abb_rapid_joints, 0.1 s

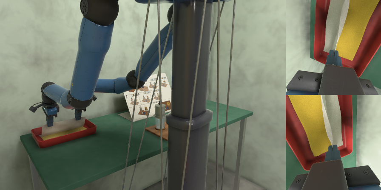R joints -28 30 59 -13 -73 -52, 624 16 87, 34 -6 -94, 93 -14 34, 2. L joints -4 23 70 2 -73 -95, 651 173 88, 34 -5 -94, -93 14 -34, 2. Torso joints 773. Base. Camera -522 665 552, 67 -70 -26, -73 -69 -1
T_ROB_R: MoveAbsJ [-27.6,29.7,59.2,-12.6,-73.1,-51.6], vmax, fine, tool0;
T_ROB_R: g_MoveTo 1.9;
T_ROB_L: MoveAbsJ [-3.5,23.3,69.7,1.9,-73.3,-95.5], vmax, fine, tool0;
T_ROB_L: g_MoveTo 1.9;
Set_torso [772.7];
Set_base [0.0,0.0,0.0];

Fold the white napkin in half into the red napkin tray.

T_ROB_R: MoveAbsJ [-28.3,28.3,59.6,-12.8,-72.2,-50.6], vmax, fine, tool0;
T_ROB_R: g_MoveTo 0.0;
T_ROB_L: MoveAbsJ [-3.3,21.5,70.4,2.2,-72.2,-95.4], vmax, fine, tool0;
T_ROB_L: g_MoveTo 0.2;
Set_base [0.0,-0.1,0.0];
